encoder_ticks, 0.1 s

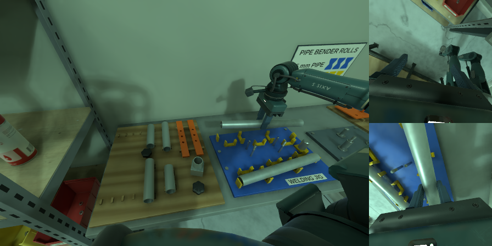R joints 94 86 -96 95 -90 88 -58, 392 -507 110, -1 0 -100, 92 -38 -1, 32. L joints 108 117 -88 139 -82 108 -152, 201 421 175, 0 1 -100, 8 -100 -1, 110. Torso joints 372. Base. Head -24 40. Camera 107 -35 489, 70 -31 -64, -41 -91 0
3122,3022,953,3131,1026,3055,1387,32,3273,3384,1046,3633,1115,3273,314,110,372,0,0,2048,1776,2503

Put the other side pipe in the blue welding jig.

3120,3024,952,3135,1021,3051,1390,23,3273,3386,1045,3633,1115,3273,313,110,372,0,0,2048,1777,2503
